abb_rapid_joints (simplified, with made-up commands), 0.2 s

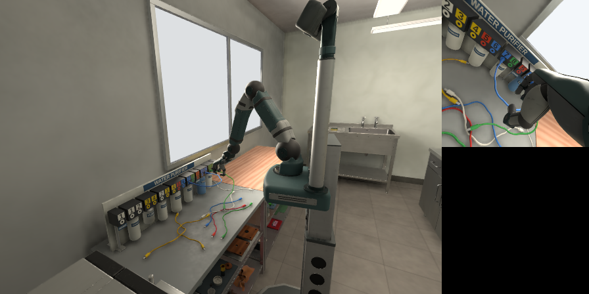R joints 23 28 133 -21 -3, 494 -170 251, 3 -5 -100, 94 -35 5, 16, tips 17 25 107, 17 69 108, 7 44 74. Torso joints 794. Base. Camera -1 1002 768, 36 -90 -25, -93 -37 -4
MoveAbsJ [23.0,28.4,133.0,-21.2,-3.0], v10, fine, tool0;
g_MoveTo 16.4;
Set_thumb [16.6,24.7,106.8];
Set_index [17.3,68.5,107.9];
Set_middle [6.5,43.6,74.0];
Set_torso [793.6];
Set_base [0.0,0.0,0.0];

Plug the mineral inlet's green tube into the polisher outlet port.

MoveAbsJ [23.6,31.6,139.2,-35.5,-19.4], v300, fine, tool0;
g_MoveTo 16.6;
Set_thumb [16.6,24.4,106.4];
Set_index [17.3,68.4,107.9];
Set_middle [6.6,43.6,74.2];
